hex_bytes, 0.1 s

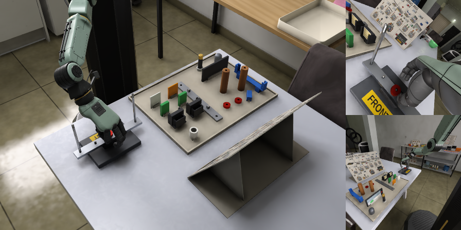R -212 945 821, 0 100 0, 81 0 -58, 49, tips 12 22 148, 31 91 150, 8 91 150, -14 49 79. Base. Camera 1778, 0 71 70, 100 -1 0

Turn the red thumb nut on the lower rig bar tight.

8508037FF80080080089B8127FC802800800800800800800800800800800800800
